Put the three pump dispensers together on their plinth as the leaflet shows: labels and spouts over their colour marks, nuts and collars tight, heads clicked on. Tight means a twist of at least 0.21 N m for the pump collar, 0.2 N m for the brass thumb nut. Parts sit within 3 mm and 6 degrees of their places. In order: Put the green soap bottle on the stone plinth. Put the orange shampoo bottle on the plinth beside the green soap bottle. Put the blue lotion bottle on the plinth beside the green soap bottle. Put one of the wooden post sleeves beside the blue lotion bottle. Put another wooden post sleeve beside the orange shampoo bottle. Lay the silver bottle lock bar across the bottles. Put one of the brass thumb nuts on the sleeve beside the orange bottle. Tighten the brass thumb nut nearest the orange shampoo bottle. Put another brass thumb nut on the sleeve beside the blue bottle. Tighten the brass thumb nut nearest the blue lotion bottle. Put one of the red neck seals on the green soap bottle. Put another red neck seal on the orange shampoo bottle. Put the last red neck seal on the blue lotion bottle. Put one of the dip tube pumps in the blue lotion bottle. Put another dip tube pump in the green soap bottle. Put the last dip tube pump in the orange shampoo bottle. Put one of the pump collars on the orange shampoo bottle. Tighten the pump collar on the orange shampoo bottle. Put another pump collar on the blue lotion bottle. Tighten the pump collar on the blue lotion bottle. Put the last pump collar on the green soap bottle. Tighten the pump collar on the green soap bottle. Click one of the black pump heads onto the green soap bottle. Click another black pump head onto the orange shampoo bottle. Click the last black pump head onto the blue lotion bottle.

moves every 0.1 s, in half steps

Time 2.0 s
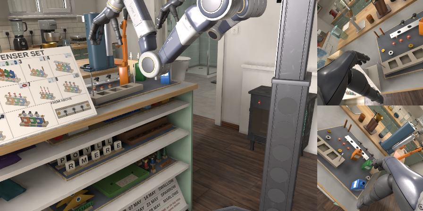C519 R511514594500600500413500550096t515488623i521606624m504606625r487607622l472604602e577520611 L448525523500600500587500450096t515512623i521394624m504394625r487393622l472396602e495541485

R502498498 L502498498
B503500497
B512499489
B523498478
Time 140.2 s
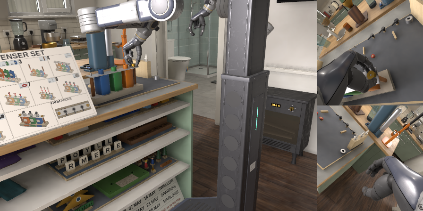C519 R554527648500600500413500550034t515522624i524572626m506571625r490540566l479539559e633522608 L467557585500600500584500445016t517468624i523438625m505437625r490460561l479461555e435504513

L499498494500570500500r500499497l500499498
L499498494500570498500
L500498496500572498500t500473489r500499498l500499498
L500498496502572500500
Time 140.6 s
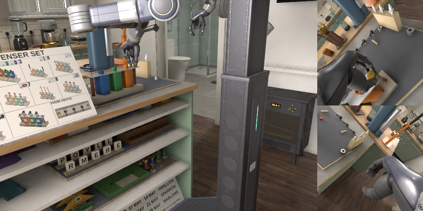C519 R554527648500600500413500550034t515522624i524572626m506571625r490540566l479539559e633522608 L467557585500600499545499411016t517468624i523438625m506437625r490459558l479460552e431502497

L500500496502570500500e494480442
L500500496500570500500t499473489r499499499l500499499
L500500496500572500500
L500498496500572498500
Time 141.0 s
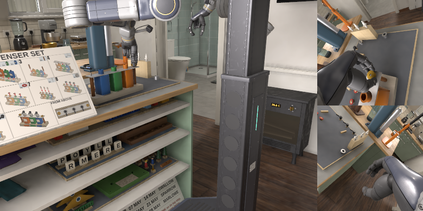C519 R554527648500600500413500550034t515522624i524572626m506571625r490540566l479539559e633522608 L467557585500600499495499400016t517468624i523438625m506437625r490459556l478458551e430498488

L500498498502570498500r500498499
L500498498502570498500
L500498498502552500500t497476490i499512496m500513494
L502498498502526500500t496473489i498514495m500514494
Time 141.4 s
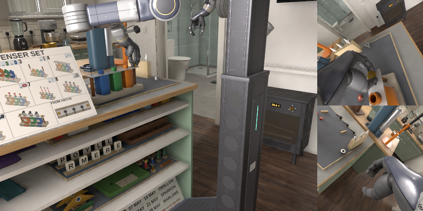C519 R554527648500600500413500550034t515522624i524572626m506571625r490540566l479539559e633522608 L466557585500600499453500412016t519469624i523438625m505438625r490457556l478458551e431502489

Lm500513494
Lt494473488
hold
hold
L500498498500526500500t493473489
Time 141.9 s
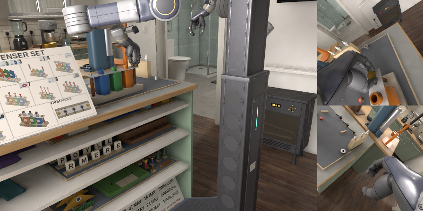C519 R554527648500600500413500550034t515522624i524572626m506571625r490540566l479539559e633522608 L466557584500600500448500415015t519468624i523438625m505438625r490457556l478458551e431503489

L500498498500550500500e503518532
L500498500500560500500
L500498500500558500500t491474488
L502498500500538500500
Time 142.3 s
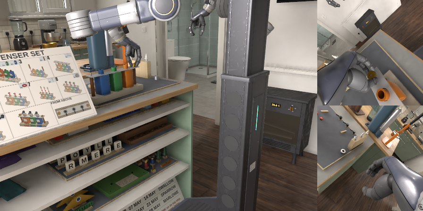C519 R554527648500600500413500550034t515522624i524572626m506571625r490540566l479539559e633522608 L466557585500600500419500441016t518468624i523438625m505439625r490457556l478458551e432507496

hold
hold
hold
Lt497486496i499507498m501506498
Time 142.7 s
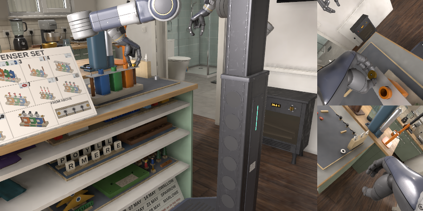C519 R554527648500600500413500550034t515522624i524572626m506571625r490540566l479539559e633522608 L466557585500600500416500446016t515469623i523437625m505440624r490457556l478458551e432507497

Lt501500500i500501500m500501500
Lt500501500i500498500m500499500
L504496496t500502500i500497500m500497500
L502482496t499502500i500496500m500496500
L500466496500498500500t499499500i500499500m500500499e496478498
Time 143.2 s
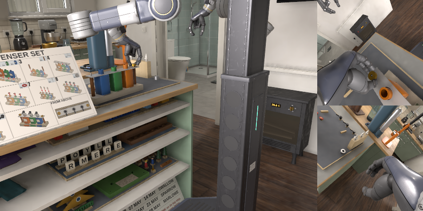C519 R554527648500600500413500550034t515522624i524572626m506571625r490540566l479539559e633522608 L466556585500600500415500447023t515473624i524434625m505436625r490457556l478458551e432506498

L491460493500490500500t499506500i500493500m500492500r500502502l500501502e495474488
L481464490500480500500m501492500r500501504l500501503e496480476
L471478489500472500500t500506500m501492501r500502507l501502506e497486466
L466492485500466500500r500501506l500501504e498492460
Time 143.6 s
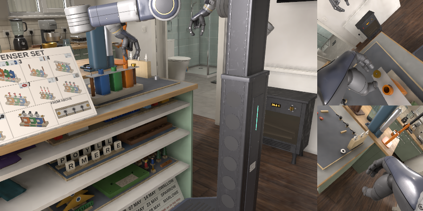C519 R554527648500600500413500550034t515522624i524572626m506571625r490540566l479539559e633522608 L464549584500600500421500438034t514477624i524428625m505430625r490458558l478459553e431502493

L462502484500462500500r500500504e498490458
L462508484500462500500r500500502l500500502
L464510485500462500500r500500502
L464512485500462502500
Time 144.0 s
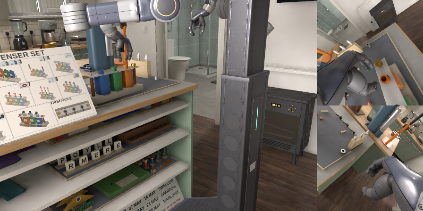C519 R554527648500600500413500550034t515522624i524572626m506571625r490540566l479539559e633522609 L455550581501600499442500419036t515479624i524427625m506428625r490459564l478460557e431500484

L464514485500462502500m501499500r500500502l501500501
L464514485502462500500r500501501
L462516486502462500500l500500501e505492469
L462518486500462500500l500501501e504486478
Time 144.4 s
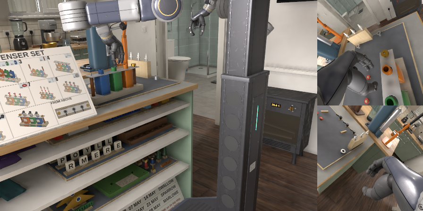C519 R554527648500600500413500550034t515522624i524572626m506571625r490540566l479539559e633522609 L446554578500600500471500404037t515479624i524427625m507427625r490460566l479460558e432499476

L464518483500464500500e504486480
L464518483500464502500
L464518485500462502500
L464520485500462500500
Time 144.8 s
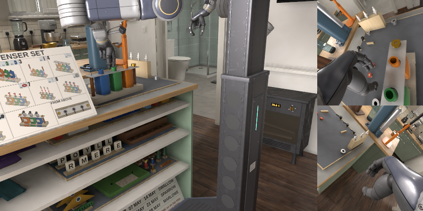C519 R554527648500600500413500550034t515522624i524572626m506571625r490540566l479539559e633522608 L438558575500600500499500400037t515479624i524427625m507427625r490460566l478461559e432497472

L464520485500462500500
L464520485500462500500
L464520485500462502500e500496500
Re500496502 L464522485500462502500
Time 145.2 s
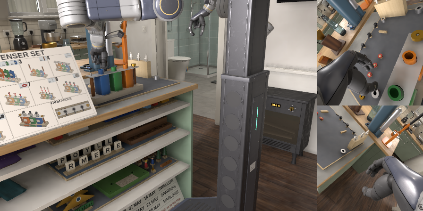C519 R554527648500600500413500550034t515522624i524572626m506571625r490540566l479539559e633522609 L430563572500600500527500404037t515479624i524427625m507427625r490460566l478461559e433496470

L464520485500462500500
L462522486500462500500
L464524485500462500500
L464522485500462502500
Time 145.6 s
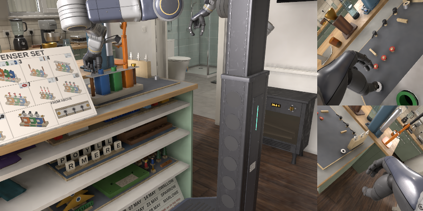C519 R554527648500600500413500550034t515522624i524572626m506571625r490540566l479539559e633522608 L422568570501600500554500416037t515479624i524427625m507427625r490460566l478461559e433499470

L464522485500462502500
L464522485500462500500
L465522487500462500500
L465524487500462500500
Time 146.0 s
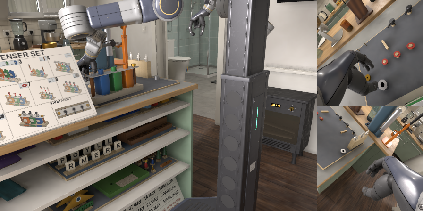C519 R554527648500600500413500550034t515522624i524572626m506571625r490540566l479539559e633522608 L414573567501600500576500434037t515479624i524427625m507427625r490460566l478461559e434506471

L464524485500462502500e500520518
L464524483500462502500
L464524485500462500500
L467524487500464500500
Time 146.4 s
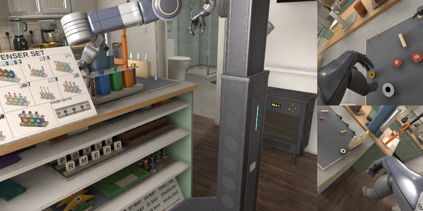C519 R554527648500600500413500550034t515522624i524572626m506571625r490540566l479539559e633522608 L405578564500600501591500459037t515479624i524427625m507427625r490460566l478461559e434511475

L473518489498470500500
L481512492498480500500
L489506495500490502500
hold
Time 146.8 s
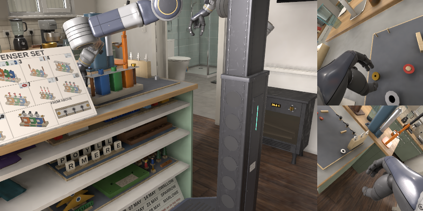C519 R554527648500600500413500550034t515522624i524572626m506571625r490540566l479539559e633522608 L401582563501600500597499474037t515479624i524427625m507427625r490460566l478461559e434514478

hold
L502498498500500500500
L502500498
L502510498t501496500i500502500m500503500e498500504
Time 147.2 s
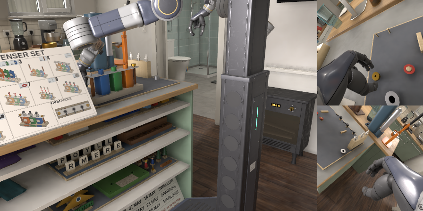C519 R554527648500600500413500550034t515522624i524572626m506571625r490540566l479539559e633522608 L401582562500600500597500474037t515479624i524427625m507427625r490460566l478461559e434514478

L502522498t500497500i500503500m500504500e501506506
L500526498i500501500m500502500e503512506
L500524498t500493499i500504500m499504499r500499498l500500499e503512506
L502514498t500499500i500501500m500501500r500499500l501500500
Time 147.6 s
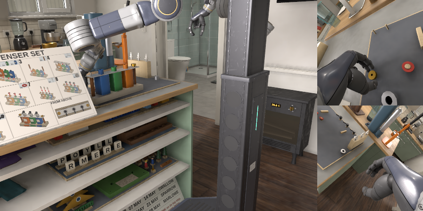C519 R554527648500600500413500550034t515522624i524572626m506571625r490540566l479539559e633522608 L401587563500600500597500474028t515473624i524431625m506431625r490460565l478461559e434515479

Lt500495499i500503499m500504499r500500499l501500499
Lt500501500i500501500m500501500r500500501l500500501
Lt500496499i500503499m500503499r500500499l500500499
Lt500499501i500503501m500504501r500500501l500500501
hold
